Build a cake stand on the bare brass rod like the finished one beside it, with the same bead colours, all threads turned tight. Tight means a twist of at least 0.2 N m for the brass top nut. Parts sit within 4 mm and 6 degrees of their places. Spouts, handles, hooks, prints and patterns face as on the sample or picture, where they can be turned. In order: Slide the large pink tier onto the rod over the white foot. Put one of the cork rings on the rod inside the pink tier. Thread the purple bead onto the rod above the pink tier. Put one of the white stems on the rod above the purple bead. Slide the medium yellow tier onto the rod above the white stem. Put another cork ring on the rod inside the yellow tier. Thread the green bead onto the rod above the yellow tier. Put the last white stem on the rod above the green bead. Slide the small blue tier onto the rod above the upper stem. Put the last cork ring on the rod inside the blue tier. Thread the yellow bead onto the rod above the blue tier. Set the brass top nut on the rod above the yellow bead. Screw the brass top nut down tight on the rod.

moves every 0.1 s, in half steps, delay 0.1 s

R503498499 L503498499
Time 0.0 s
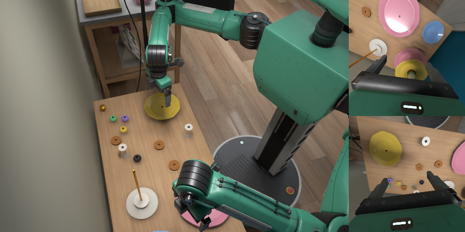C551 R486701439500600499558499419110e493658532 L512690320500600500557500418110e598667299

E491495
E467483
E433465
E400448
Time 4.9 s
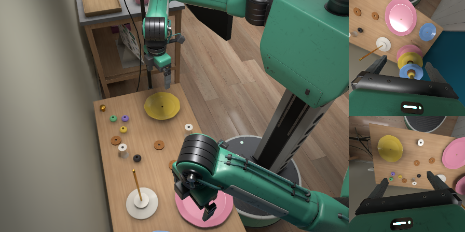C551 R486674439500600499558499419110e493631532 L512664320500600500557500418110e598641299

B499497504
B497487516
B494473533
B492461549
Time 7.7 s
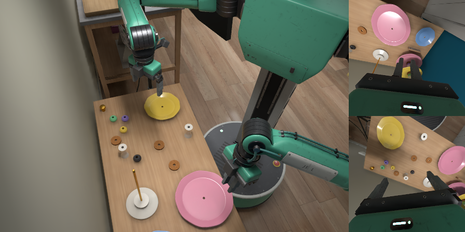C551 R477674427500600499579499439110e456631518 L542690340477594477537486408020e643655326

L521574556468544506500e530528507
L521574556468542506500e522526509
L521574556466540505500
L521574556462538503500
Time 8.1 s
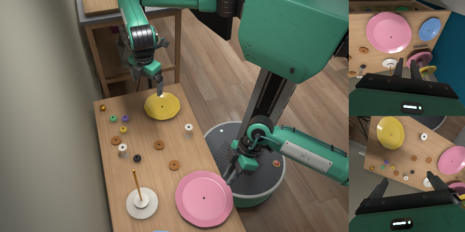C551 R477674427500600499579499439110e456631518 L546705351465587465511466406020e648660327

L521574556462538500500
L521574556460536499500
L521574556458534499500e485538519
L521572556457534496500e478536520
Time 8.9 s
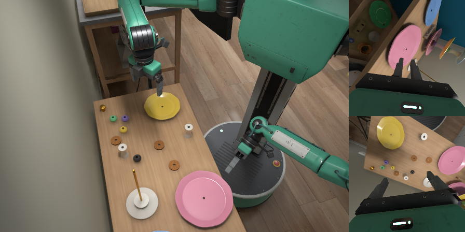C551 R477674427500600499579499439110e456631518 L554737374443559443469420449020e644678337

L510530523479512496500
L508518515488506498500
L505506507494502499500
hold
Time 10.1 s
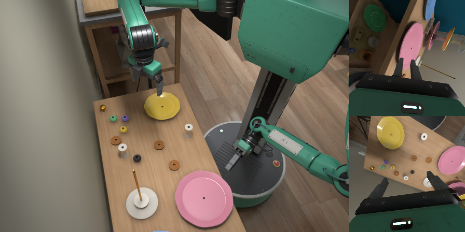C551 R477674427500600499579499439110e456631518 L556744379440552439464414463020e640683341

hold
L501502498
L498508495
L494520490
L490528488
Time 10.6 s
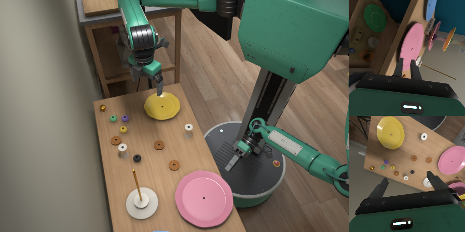C551 R477674427500600499579499439110e456631518 L555745378440552439464414463020e640683341

L490530488
L491528486e492502503
L492522489e491498500
L497512494
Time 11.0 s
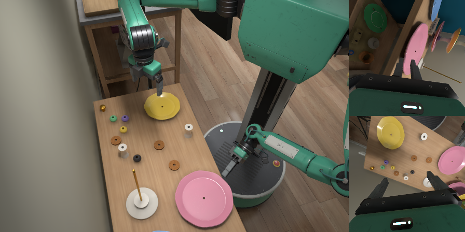C551 R477674427500600499579499439110e456631518 L552752375440551439464414463020e638685343

L501504498
hold
hold
L501500498
L497502496
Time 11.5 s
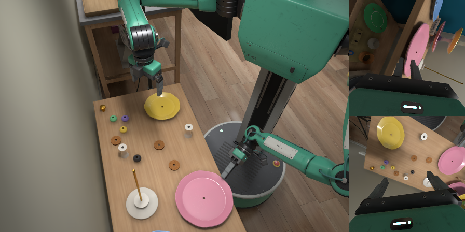C551 R477674427500600499579499439110e456631518 L552753375440552439464414463020e638685343

L495502493
L495504493
L497508496
L500508500
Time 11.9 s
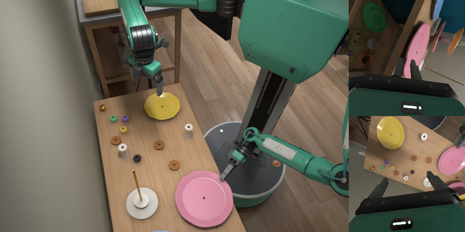C551 R477674427500600499579499439110e456631518 L551755373440551439464414463020e638685343

L501508498
L502498501
hold
hold
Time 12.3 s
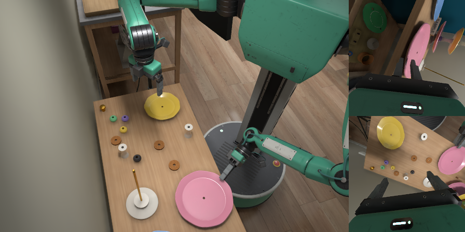C551 R477674428500600499579499439110e456631518 L551754374440551439464414463020e638685343

hold
hold
hold
L498498495
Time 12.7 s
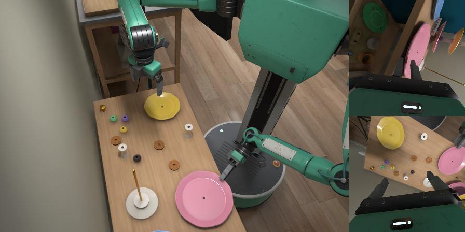C551 R477674427500600499579499439110e456631518 L551754374440552439464414463020e638685343

L495498493
L497498494
L499498497500500500480
hold
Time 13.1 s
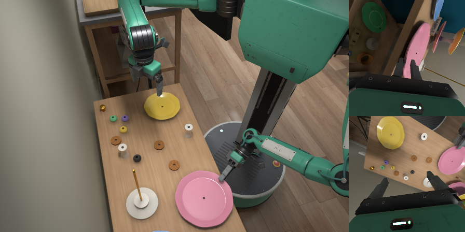C551 R476674427500600499579499439110e456631518 L549754372440552439464414463019e638685343

hold
hold
L505500503
L515500515
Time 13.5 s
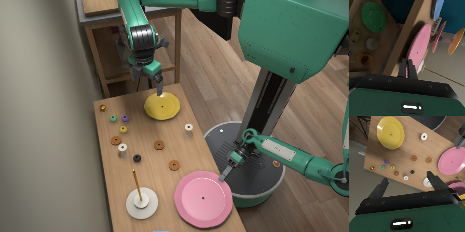C551 R477674427500600499579499439110e456631518 L549754372440551439464414463005e638685343

L528500528
L543502543e509514509
L552504552e511518513
L548504547e511518513
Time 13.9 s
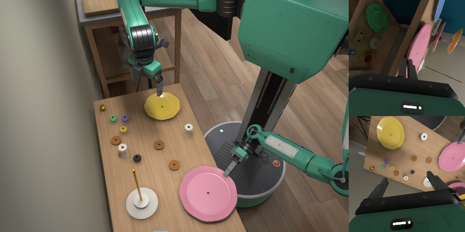C551 R477674427500600499579499439110e456631518 L558755381439550439465414463005e640689345

L536502535e508512511
L520502517
hold
hold
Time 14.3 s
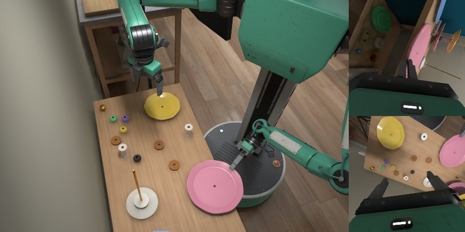C551 R477674427500600499579499439110e456631518 L562755385439550439465414463005e642690347

hold
L504500502500500496525
hold
L502500501501500498500
hold
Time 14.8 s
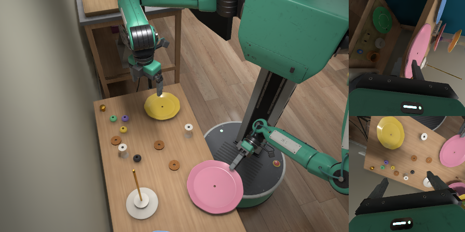C551 R477674427500600499579499439110e456631518 L562755385440551439464414463030e642690347

L501500498
L497500496496500503500
L493502492493500505500
L489506490491500509500
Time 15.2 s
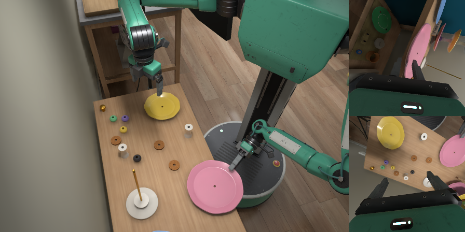C551 R477674427500600499579499439110e456631518 L562756385439550438465413464030e642691347

L487508486490500511500
L485506485490500511500
L489504487491500509500
L493504492495500506500
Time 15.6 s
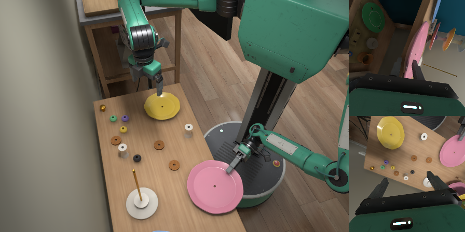C551 R477674427500600499579499439110e456631518 L558758381436539434473408472030e640693349

L496502495495500504500
hold
hold
L504500502500500500470
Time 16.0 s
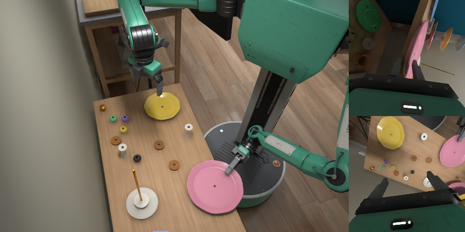C551 R477674427500600499579499439110e456631518 L557758381435537434474407474030e639693350

hold
hold
L503498499
hold
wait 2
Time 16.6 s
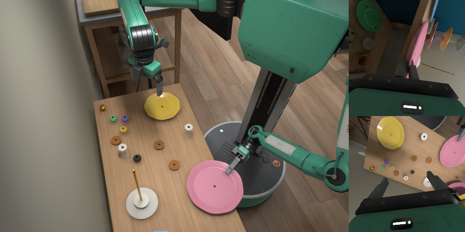C551 R477674427500600499579499439110e456631518 L557758381435537434474407474010e639693350

L502494501
L502486501
L500476500e495488488
L500466500e494484486
L497452501499502502500e497482485
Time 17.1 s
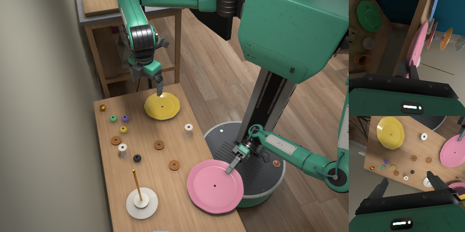C551 R477674427500600499579499439110e456631518 L557756381435538434473408473010e639692349

L492442503e496480482
L481432506498504504500e487476482
L471424508498506504500e481472481
L460418511499508502500e472470481
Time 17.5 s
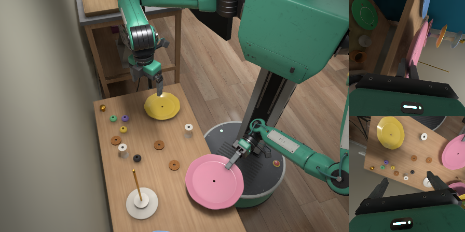C551 R477674427500600499579499439110e456631518 L554742382433538436473407473010e637686344

L451414515499510502500e464468483
L446412517498510504500e457466487
L441410519498512504500e453464487
L439410518496512503500e452462489
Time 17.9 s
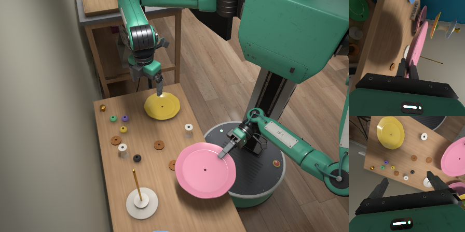C551 R476674427500600499579499439110e456631518 L544726385430538440471408475010e630680341

L437410517498512504500e451458490
L437410517499512502500e452454489
L438412515499514502500e455454490
L437414508498514504500e462448487
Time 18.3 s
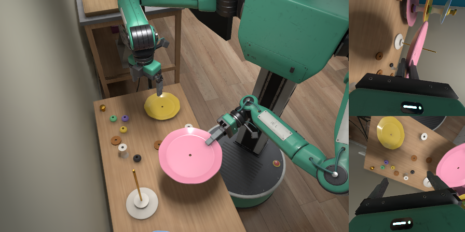C551 R476674427500600499579499439110e456631518 L530707389424538447469408478010e619671339

L437418496498514504500e469444486
L435422487498516504500e478438482
L432424478499516502500
L431428469499516502500
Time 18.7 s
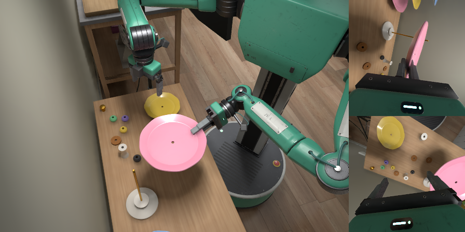C551 R476674427500600499579499439110e456631518 L515690388419538456466408482010e612659336

L432432462498516504500
L434438457498516504500
L440446455498516504500e504444484
L451458455499512502500
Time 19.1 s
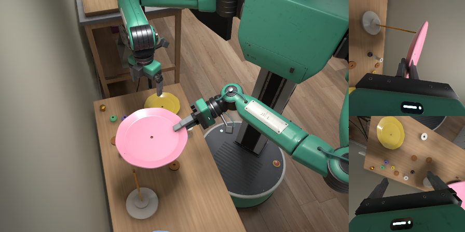C551 R477674427500600499579499439110e456631518 L498675380413538469464408487010e611642331

L463470458501510503500
L474482464
L485490472499504502500
L494498481
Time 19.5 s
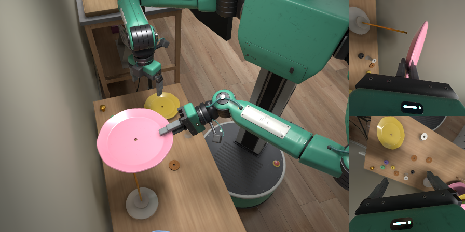C551 R476674427500600499579499439110e456631518 L490670372411538475463408489010e613638329

L502502488
hold
L505498498498500504500
L504496500
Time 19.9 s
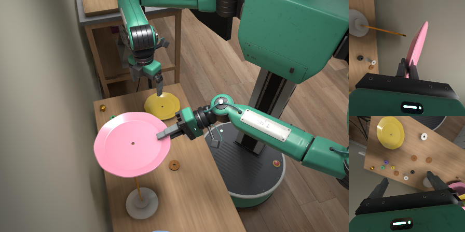C551 R477674427500600499579499439110e456631518 L489670369411538475463408490010e614638329

hold
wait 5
L504494502
hold
hold
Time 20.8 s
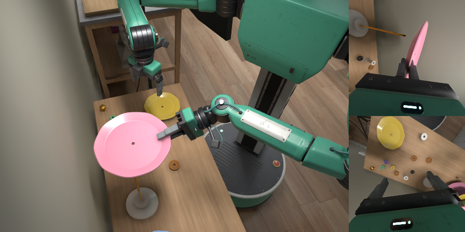C551 R476674427500600499579499439110e456631518 L489670369411538475463407490010e614638329

hold
L504500493501500503500
L505504487
L507512474
L507518465500500504500
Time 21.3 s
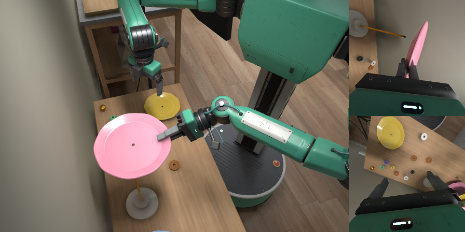C551 R476674427500600499579499439110e456631518 L489671367411538476464407490010e616639328

L507522456
L506524454
L507524461501498503500
L506522471
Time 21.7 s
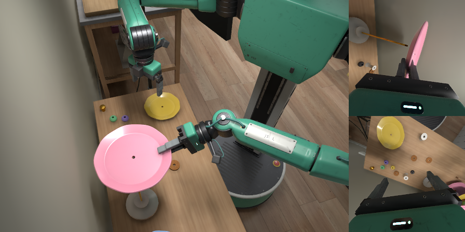C551 R477674427500600499579499439110e456631518 L490677358410537476465407489010e621643327

L504514484e507506499
L504508493
L504504497
hold
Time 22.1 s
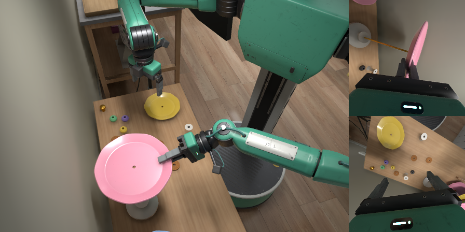C551 R476674427500600499579499439110e456631518 L490680354410537475465407488010e622643327

hold
L504496502
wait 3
L500498500
L500502500
